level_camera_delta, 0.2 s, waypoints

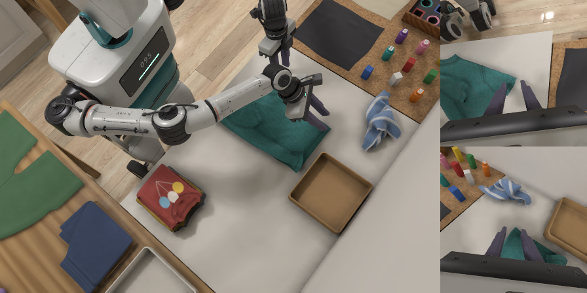R 220 1018 456, 59 80 -15, -24 0 -97, 40. L 103 1018 650, 14 98 -11, 62 0 78, 40. Base. Camera 1065, -9 93 35, 100 10 0

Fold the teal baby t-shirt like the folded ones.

R502501501500500499500 L500500500500500500500 B500500500
